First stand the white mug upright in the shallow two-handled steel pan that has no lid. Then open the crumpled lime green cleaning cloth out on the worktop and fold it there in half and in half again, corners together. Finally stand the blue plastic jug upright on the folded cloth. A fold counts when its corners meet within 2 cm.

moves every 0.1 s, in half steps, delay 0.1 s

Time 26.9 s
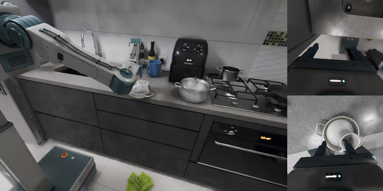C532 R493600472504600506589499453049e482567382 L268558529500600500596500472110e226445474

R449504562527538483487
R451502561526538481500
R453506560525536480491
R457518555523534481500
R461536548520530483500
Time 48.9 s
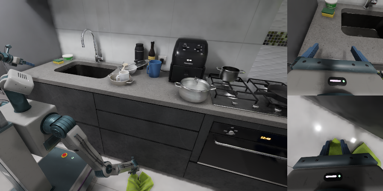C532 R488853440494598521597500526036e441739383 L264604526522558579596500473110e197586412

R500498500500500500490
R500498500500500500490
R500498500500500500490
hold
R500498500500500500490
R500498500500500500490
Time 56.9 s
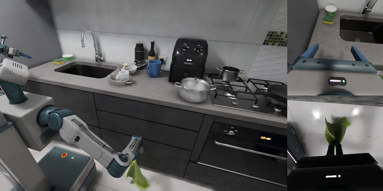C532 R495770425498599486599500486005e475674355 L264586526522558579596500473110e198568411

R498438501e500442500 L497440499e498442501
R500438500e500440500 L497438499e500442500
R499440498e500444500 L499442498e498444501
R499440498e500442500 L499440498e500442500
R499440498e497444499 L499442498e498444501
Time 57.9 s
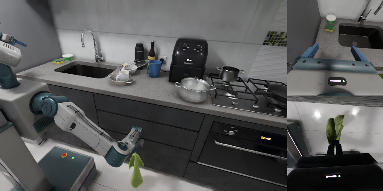C532 R495748425498599486599501486005e475653355 L264564526522558579596500473110e198547412

R497436499e502438499 L499436498e502440499
R497436499e502438499 L497436499e500440500
R500436500e500440500 L497438499e500442500
R500438500e500442500 L497440499e498444501
R500440500e498444501 L499442498e497444502
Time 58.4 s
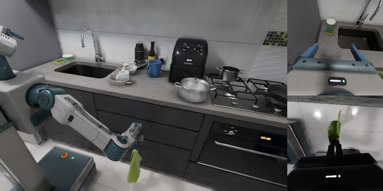C532 R495735425498599486599501486005e475639355 L264551526522558579596500473110e198532411

R499440498e497446499 L499442498e497444502
R499438498e497442499 L499440498e498442501
R499436498e500438500 L499436498e500440500
R500436500e500438500 L496436498e500440500
R498438501e500440500 L497438499e500442500
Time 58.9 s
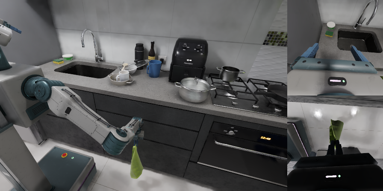C532 R495725425498599486599501486005e475630355 L264540526522558579596500473110e198523412

R498442501e497448499 L497444499e497446502
R497450499e492460498 L499452498e490454506
R499460498e490470499 L499462498e488464507
R499472498 L498474497e492476505
hold
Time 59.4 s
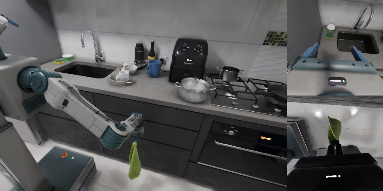C532 R495715425497599487599501486005e474620355 L264530526522558579596500473110e197512413

hold
hold
hold
hold
R499492498 L497492499
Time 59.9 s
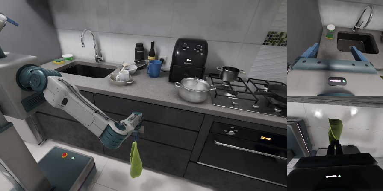C532 R495714425497599486599501486005e474619355 L264530526522558579596500473110e197511412

R499484498e500488500 L497484499e500488500
R500472500e500476500 L497474499e500476500
R500460500e498466501 L499462498e497464502
R500450500e498454501 L499452498e498454501
R499438498e503440501 L499440498e503442498
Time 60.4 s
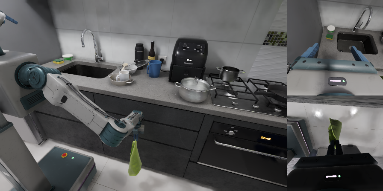C532 R495710425497599486599501486005e474616355 L264526526522558579596500473110e197508412

R499428498e507426500 L497430499e508434495
R499428498e509424499 L497428499e508434495
R499432498e506430501 L498432497e505438497
R497434499e503434501 L498434497e502440496
R498434501e503438501 L498436497e502440499
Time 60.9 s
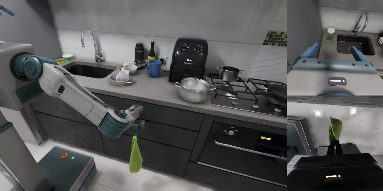C532 R495697424498599486599501486005e475603355 L264513526522558579596500473110e198496412

R498434501e503438501 L497436499e502440499
R500438500e500444500 L497440499e498444501
R499440498e500442500 L497440499e498442501
R499438498e500440500 L497440499e500442500
R497440499e500442500 L499440498e498442501
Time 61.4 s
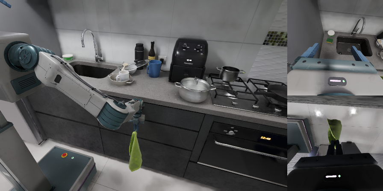C532 R495685425498599486599501486005e475591355 L264501526522558579596500473110e198484411

R497438499e500442500 L499440498e500442500
R497438499e500440500 L498438497e500442500
R499440498e500444500 L496442498e498444501
R499440498e500442500 L496440498e498444501
R499440498e500444500 L497442499e498444501
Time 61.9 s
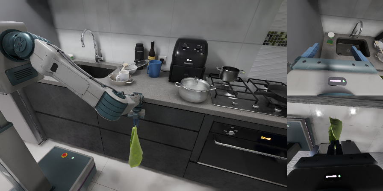C532 R495674425498599486599501486005e475579355 L264489526522558579596500473110e198472411

R500440500e500444500 L497442499e498444501
R500438500e500442500 L499440498e500444500
R500438500e500442500 L499440498e500444500
R497438499e500440500 L498438497e500442500
R497440499e499444498 L498440497e498444501
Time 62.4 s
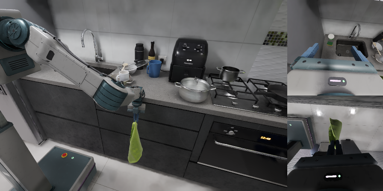C532 R495662425498599486599501486005e475568355 L264478527522558579596500473110e198461411

R497440499e497444499 L496442498e498444501
R499444498e496450500 L497446499e495448503
R499452498e490460499 L497452499e488454507
R499462498e490470499 L497464499e490464506
R499474498 L499476498
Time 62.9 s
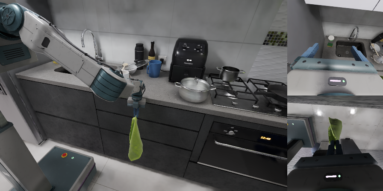C532 R495652425497599487599501486005e475557355 L264467527522558579596500473110e198450412

hold
hold
hold
hold
hold
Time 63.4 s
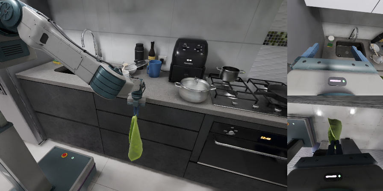C532 R495650425497599486599501486005e474555355 L264465527522558579596500473110e197447412

hold
hold
L496498498
hold
hold
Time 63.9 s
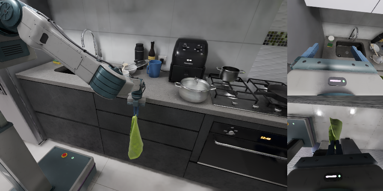C532 R495650425498599486599501486005e474555355 L264465527522558579596500473110e197447412

hold
hold
hold
hold
hold
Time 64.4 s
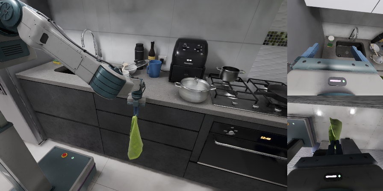C532 R495650425497599486599501486005e474555355 L264465526522558579596500473110e197447412

hold
hold
hold
hold
hold
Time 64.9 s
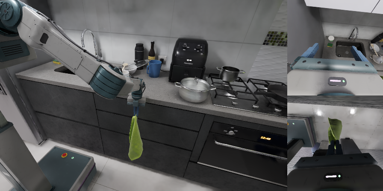C532 R495650425497599486599501486005e474555355 L264465526522558579596500473110e197447412

hold
R522484501499510498500
R545472500499520498500
R577454502502532499500
R596442503502540499500
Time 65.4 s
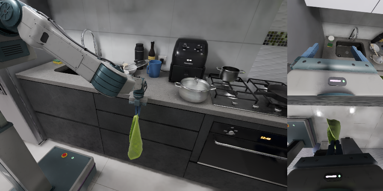C532 R499648425497599486598500480005e475553355 L264465526522558579596500473110e197447412

R614432505502546499500
R619428506502548499500
R615426511502548499500
R609426519502546499500
R596426532501546497500
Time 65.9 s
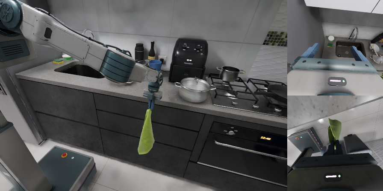C532 R521635426494599489588500452005e482543361 L264465527522558579596500473110e197447412

R581430544501542497500
R559444557501534497500
R539462566501522497500
R515486566501510497500
R499502562501500497500
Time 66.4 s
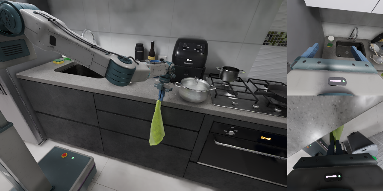C532 R535624436492599491574500432005e482551372 L264465526522558579596500473110e197447412

R486514556503492498500
R482516554503488498500
R481514552503484498500
R482508551502482496500
R484504550501480497500
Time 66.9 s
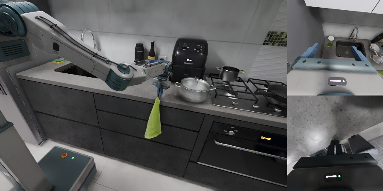C532 R533627447494600492577500437005e479562382 L264465526522558579596500473110e197447412

R486500549502480499500
R486496546502478499500
R486496546503478498500
R485496545503478498500
R486496546503478498500
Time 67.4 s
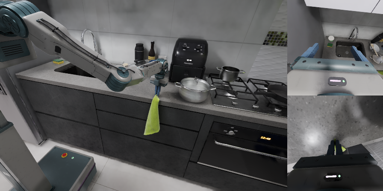C532 R531628457496600493586499448005e476568390 L264465527522558579596500473110e197447412

R486496546502478499500
R485496547502478499500
R486498546502478499500
R485498545502478499500
R487496543502478499500
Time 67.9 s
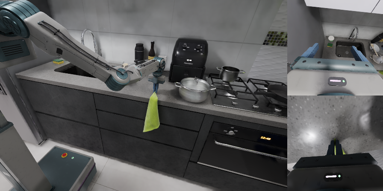C532 R529628466498600493592500462005e474571398 L264465527522558579596500473110e197447412

R487496539502480499500
R492496529502486499500
hold
hold
hold
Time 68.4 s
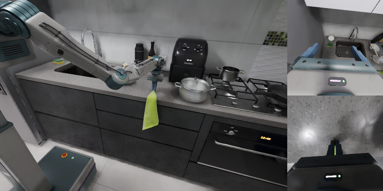C532 R527628472499600494596499471005e472574404 L264465527522558579596500473110e197447412

hold
hold
R497496499
hold
hold
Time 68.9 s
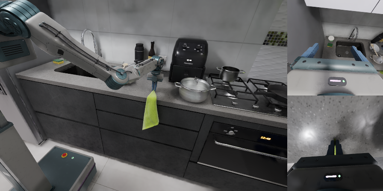C532 R527628472499600494596499471005e472574405 L264465526522558579596500473110e197447412

hold
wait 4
R500488493499508503500
R501478490498518504500
R503464482497530507500
R503454479496540509500
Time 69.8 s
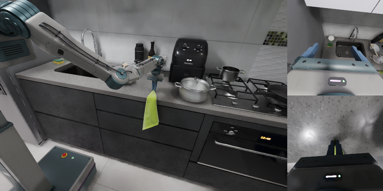C532 R527627472498600494595500468005e472573404 L264465527522558579596500473110e197447412

R504448476497546511500
R503446475497548511500
R503446475497550511500
R501446476499550513500
R504446476499550513500
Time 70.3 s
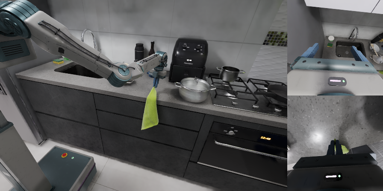C532 R528617467488599494579506439005e477567401 L264465526522558579596500473110e197447412

R502446477500550512500
R504446476500550512500
R504446476501550513500
R505444478501550513500
R505442478503550512500
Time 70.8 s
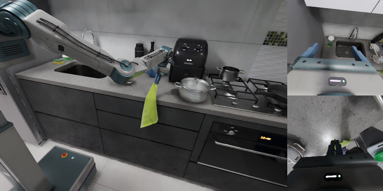C532 R529608463480598499556511418005e480561396 L264465527522558579596500473110e197447412

R506436480503550512500
R507432481503550512500
R510422482501550513500
R513416483500548512500
R515406483499548513500
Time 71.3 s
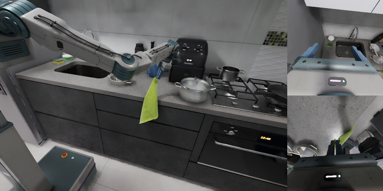C532 R531596460473596508525515404005e485552389 L264465526522558579596500473110e197447412

R515400483500548514500
R518394484500548514500
R519392486500548514500
R519390486500548514500
R520390487501546516500
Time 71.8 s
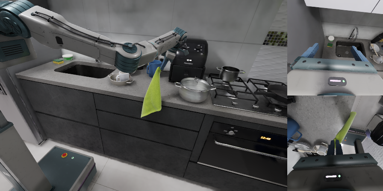C532 R535577457468593517491515402005e488541385 L264465527522558579596500473110e197447412

R520390487502546515500
R520390487502546515500
R521390485502548515500
R521390485504548514500
R520392483504546514500
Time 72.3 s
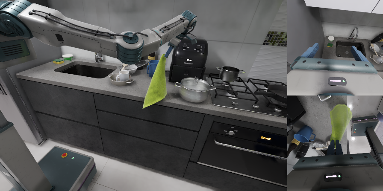C532 R539556455466590529459514410005e490531384 L264465527522558579596500473110e197447412

R520394483506546513500
R520396483506546513500
R522398482506546513500
R521398480506546513500
R521402480506544510500
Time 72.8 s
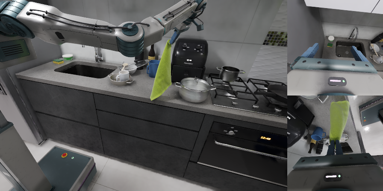C532 R544536452470586542432511428005e491524382 L264465526522558579596500473110e197447412

R519414481505540508500
R514430484504532507500
R507454489503520505500
hold
R499488498
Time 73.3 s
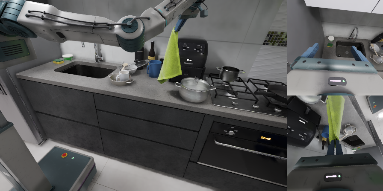C532 R548521448476582551415508447005e492520383 L264465526522558579596500473110e197447412

hold
hold
hold
hold
hold
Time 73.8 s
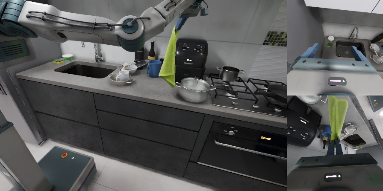C532 R548520449477582552415508449005e492520383 L264465527522558579596500473110e197447412

hold
hold
hold
hold
hold
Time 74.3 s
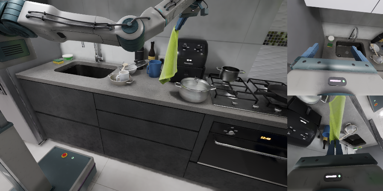C532 R548520448477582552415508449005e492520383 L264465527522558579596500473110e197447412

hold
hold
hold
hold
hold
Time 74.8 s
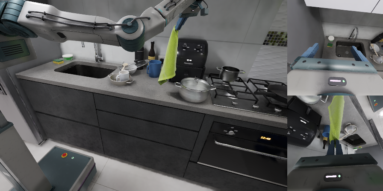C532 R548520448477582552415508449005e492520383 L264465526522558579596500473110e197447412

hold
hold
hold
R496496498
hold
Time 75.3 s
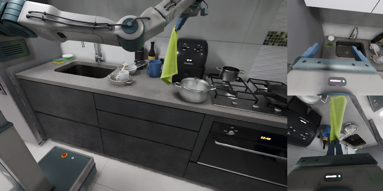C532 R548520448477582552415508449005e492520383 L264465527522558579596500473110e197447412

hold
hold
hold
hold
hold
